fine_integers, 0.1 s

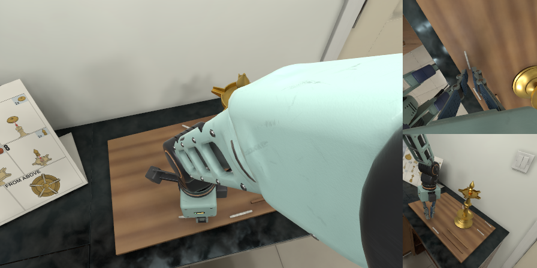R 394 122 52, 1 1 -100, 99 -11 0, 14. Base. Camera 206 119 657, 55 -4 -83, -14 -99 -5
39357,12177,5186,-23390,-20946,-147,1438,0,0,0

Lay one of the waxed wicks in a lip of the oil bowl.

39308,12174,4987,-23386,-20972,-236,1438,-9,10,1
